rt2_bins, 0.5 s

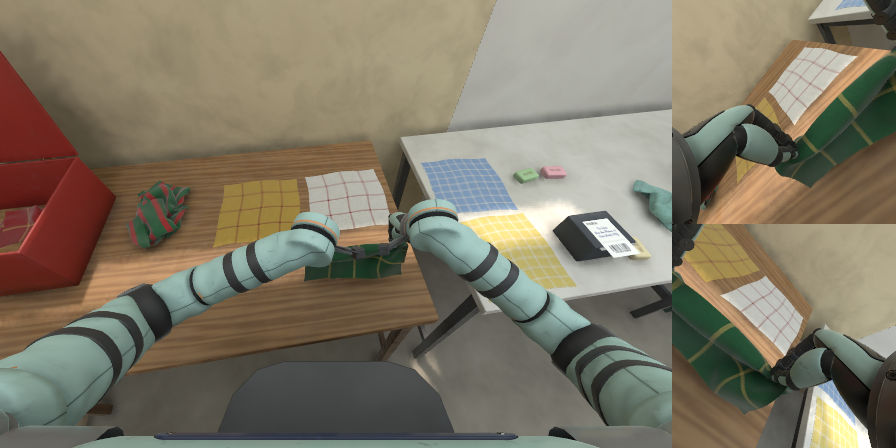R 428 -136 937, -5 -1 -100, 99 12 -5, 0, tips 12 34 104, 17 36 103, 5 41 106. L 407 35 936, -5 0 -100, -99 -12 5, 0, tips 14 -32 105, 18 -39 104, 3 -41 106. Base. Head 0 52. Camera 84 -1 1475, 59 0 -80, 0 -100 0

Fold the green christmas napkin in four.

0 89 123 142 129 118 128 255 128 128 128 128 128 128 128 128 128 88 122 143 129 120 128 255 128 128 128 128 128 128 128 128 128 128 128 128 128 128
